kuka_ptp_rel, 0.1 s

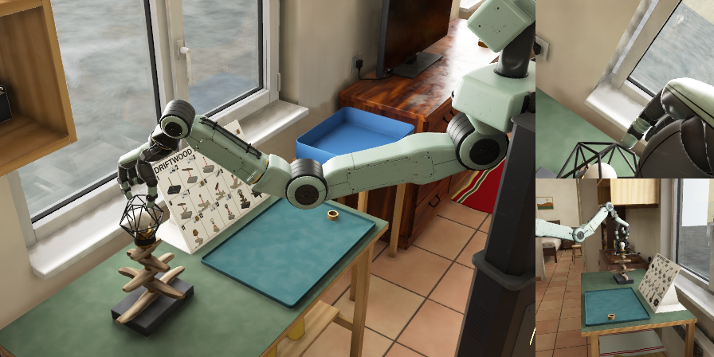R joints -58 67 60 -14 -94 30, 531 669 366, -8 8 -99, 90 43 -3, 34, tips 20 19 149, 20 91 150, 8 54 76, -13 52 68. Torso joints 611. Base. Camera -708 1046 1196, 73 -44 -53, -52 -85 0

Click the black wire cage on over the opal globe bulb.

GRIP(35.8)
SET_thumb({thumb_x 0.2, thumb_y 1.2, thumb_z 0.0})
SET_middle({middle_x 0.0, middle_y 0.3, middle_z 3.0})
SET_ring({ring_x 0.0, ring_y -1.1, ring_z 3.0})
